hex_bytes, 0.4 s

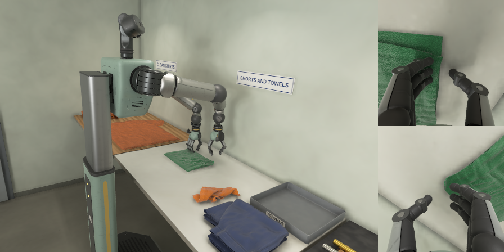R 207 627 1475, 0 100 -1, -100 0 5, 36, tips 0 -28 145, 23 26 147, 0 26 146, -23 26 147. L 75 697 1672, 1 100 1, 83 -1 56, 32, tips 0 26 145, 23 -24 146, 0 -24 146, -23 -24 146. Base. Camera 722, 1 30 95, 100 -5 0

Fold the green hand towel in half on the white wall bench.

800800800800800800B6580080080080080080080080080080080080088B800805800800800BEB80080080080080080080080380C800800800800800800
